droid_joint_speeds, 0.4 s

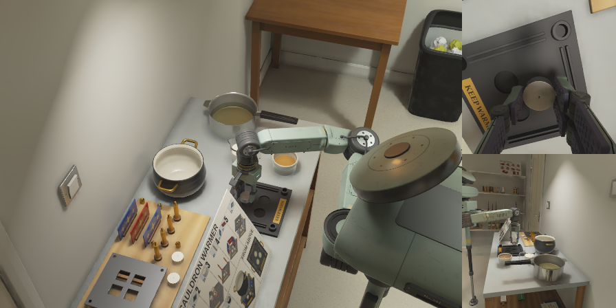R joints 80 100 -77 119 -75 95 -45, 614 -132 81, 1 1 -100, 100 -7 1, 36. Torso joints 609. Base. Camera 46 905 1506, 36 -59 -72, -86 -51 -1

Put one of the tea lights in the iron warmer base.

[0.41, -0.09, -0.11, 0.12, -0.12, -0.05, 0.16, 0.71, 0.000, 0.000, 0.000, 0.000]
